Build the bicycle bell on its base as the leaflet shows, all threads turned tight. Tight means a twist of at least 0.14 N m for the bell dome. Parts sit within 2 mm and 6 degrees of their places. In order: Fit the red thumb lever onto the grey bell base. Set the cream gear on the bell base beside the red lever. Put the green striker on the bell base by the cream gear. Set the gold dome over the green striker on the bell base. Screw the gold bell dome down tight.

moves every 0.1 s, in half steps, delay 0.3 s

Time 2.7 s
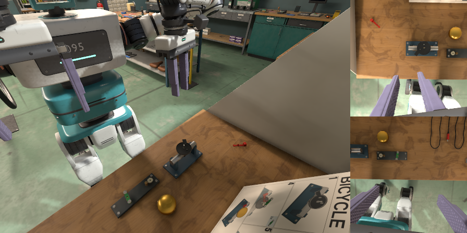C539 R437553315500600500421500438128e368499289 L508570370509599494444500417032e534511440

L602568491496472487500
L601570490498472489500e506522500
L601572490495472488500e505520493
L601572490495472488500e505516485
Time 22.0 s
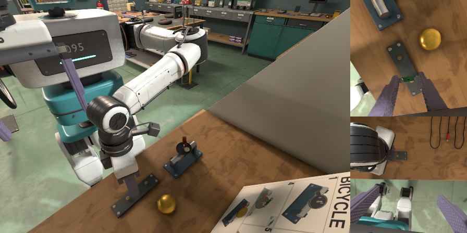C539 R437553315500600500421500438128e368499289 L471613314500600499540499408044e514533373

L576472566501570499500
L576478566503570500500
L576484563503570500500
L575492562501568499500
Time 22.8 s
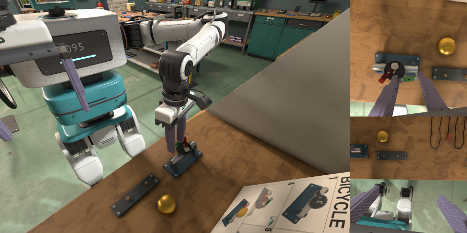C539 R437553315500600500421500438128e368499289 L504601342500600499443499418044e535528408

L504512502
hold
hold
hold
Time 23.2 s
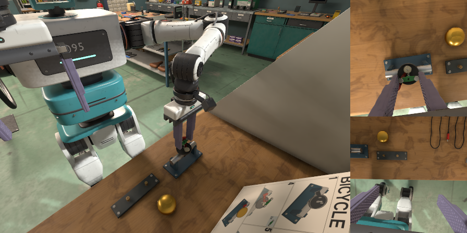C539 R437553315500600500421500438128e368499289 L509605346500600500429499429044e538530416

L499504499
L497506500500498500500
L499508501
L500508500
L501514499
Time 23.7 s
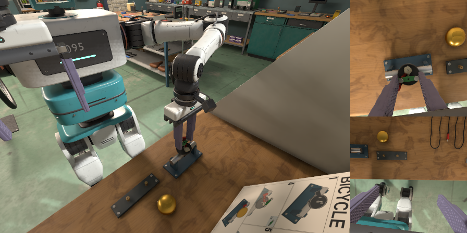C539 R437553315500600500421500438128e368499289 L509606346500600499430499429044e538530416

L500518500
L500518500
L500514500
hold
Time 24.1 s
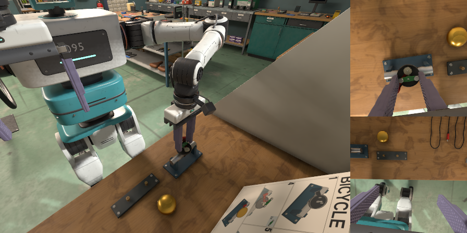C539 R437553315500600500421500438128e368499289 L509608346500600500430499428044e538531416

hold
L500502500499500499510
L500502500500500500509
hold
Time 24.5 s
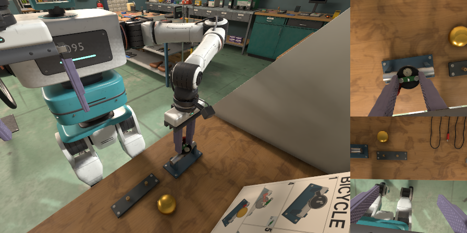C539 R437553315500600500421500438128e368499289 L509610346500600500430499428044e538533415

hold
L500496500
L500480500e500484503
L499462493
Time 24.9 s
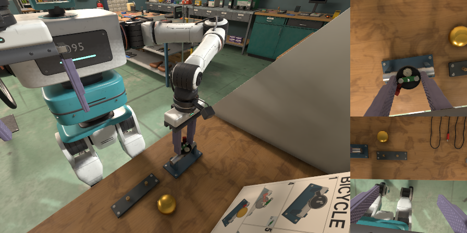C539 R437553315500600500421500438128e368499289 L509611346500600500430499428053e538533415

L488456463500504500500
L477462429501510499523
L467494403501512499500
L463528393500514500500
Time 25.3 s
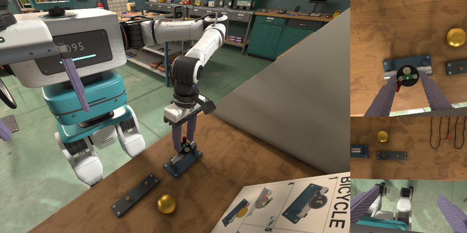C539 R437553315500600500421500438128e368499289 L508605345500600499430499429053e537530415

L463552390500514500500
L466560396499514499500
L470562414497510500500
L479560435497508500500
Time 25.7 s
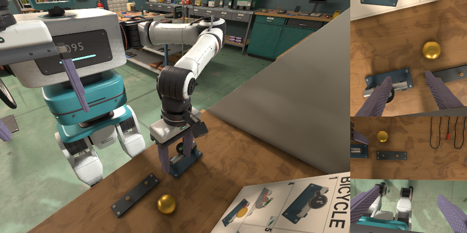C539 R437553315500600500421500438128e368499289 L500608321500600501423500437076e528532390

L489548461
L495534483
L500518494
hold
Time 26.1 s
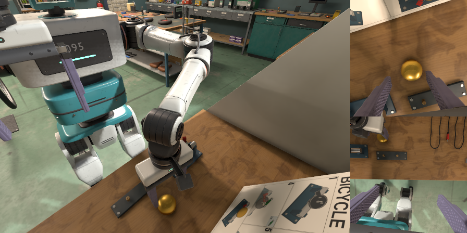C539 R437553315500600500421500438128e368499289 L495619307500600501419500442076e519538378

hold
hold
L499508501500502500500
L497518503
L496526501
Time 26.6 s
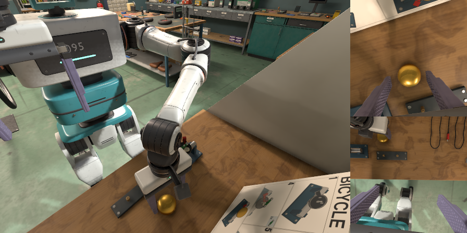C539 R437553315500600500421500438128e368499289 L495622306500600500419500442076e517541376

L497530500
L500526500
L500516500
L500506500
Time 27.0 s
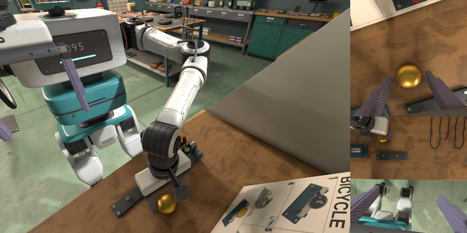C539 R437553315500600500421500438128e368499289 L495626306500600500418500442076e517543376

L500502500
L500500500500500500460
L500500500500500500460
L500500500500500500460
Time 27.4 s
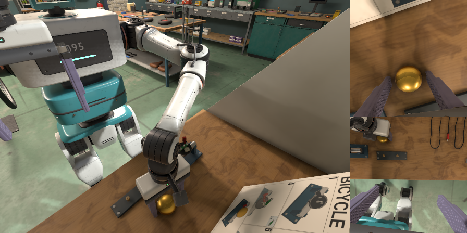C539 R437553315500600500421500438128e368499289 L495629306500600500418500442076e516544376

hold
L500500500500500500460
L500500500500500500490
L500500500500500500490
L500500500500500500490
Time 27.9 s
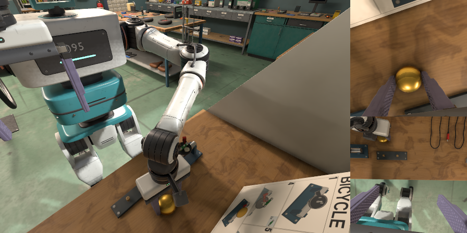C539 R437553315500600500421500438128e368499289 L495629306500600500418500442057e516544376

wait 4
L500484500
L500466503
L505436512
Re501500501 L509414525500498500500e526446525
L517408546500496500500
L525418569501494501500
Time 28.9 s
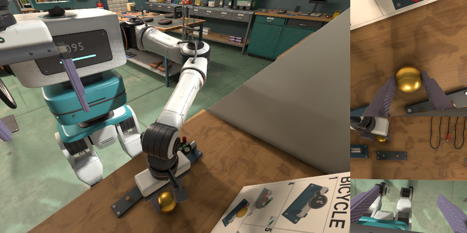C539 R437553315500600500421500438128e368499289 L495622307500600500418500442057e518540377

L532436587501494501500
L536456597503492500500
L536478602503492500500
L536496602503492500500
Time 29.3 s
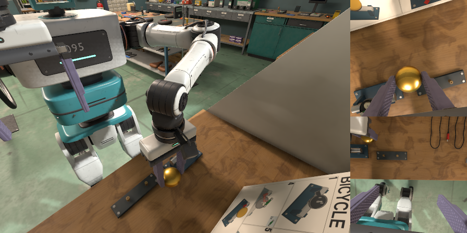C539 R437553315500600500421500438128e368499289 L499605318500600499420500440057e525531386

L531514588501494501500
L524526565501496501500
L512528535503498500500
L504524513
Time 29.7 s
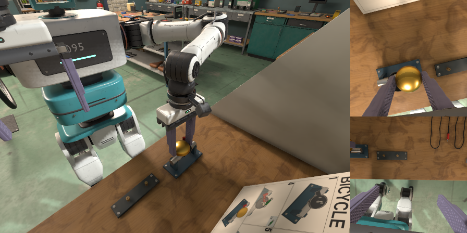C539 R437553315500600500421500438128e368499289 L507601340501600499424500435057e535528407

L501516501
hold
hold
hold
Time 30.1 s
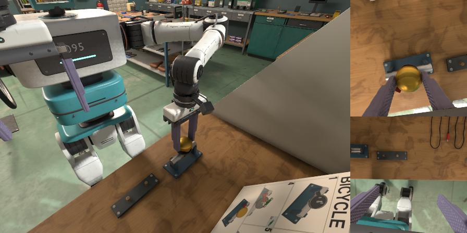C539 R437553315500600500421500438128e368499289 L509607346500600500425500434057e537531415

L500504500
L500510500e500496500
L500512500
L500508500
L500506500500510500500
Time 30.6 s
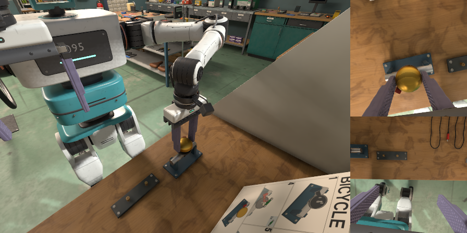C539 R437553315500600500421500438128e368499289 L509607346500600500425500434057e537532415

L500504500499524499500
L500504500500546500500
L500504500500568500500
L500504500500584500500
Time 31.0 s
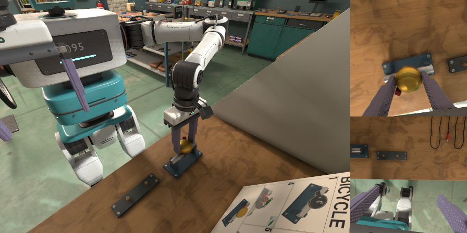C539 R437553315500600500421500438128e368499289 L509609346500600500423500437057e537531415

L500504500500586500500
L500504500500568500500
L500504500500546500500
L501504501500522500500
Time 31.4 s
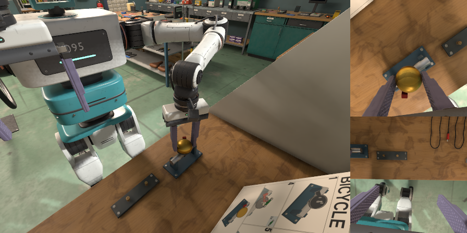C539 R437553315500600500421500438128e368499289 L509609346500600500402500479057e538532415

hold
L501504501500502500500
hold
hold
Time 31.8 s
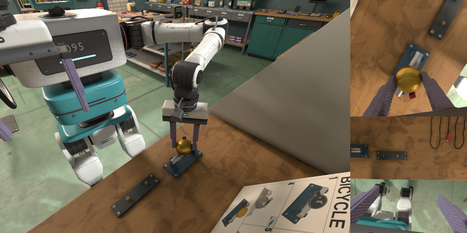C539 R437553315500600500421500438128e368499289 L509609346500600500401500515057e538533415

L501504501500500500510
L501504501500498500509
hold
L501504501501500499500
Le499494496
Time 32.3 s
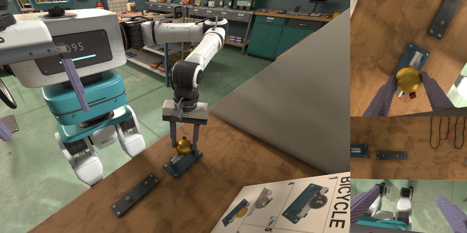C539 R437553315500600500421500438128e368499289 L509609346500600499401500516057e538533415

hold
L499496499
L499486501
L496474498
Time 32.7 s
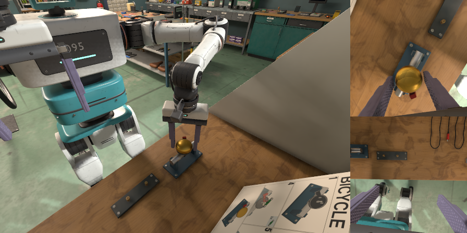C539 R437553315500600500421500438128e368498289 L509610346500600500401500516066e538532415

L476482479500496500500
L453496459499494501500
L442504466500492500500
L437506493501492501500
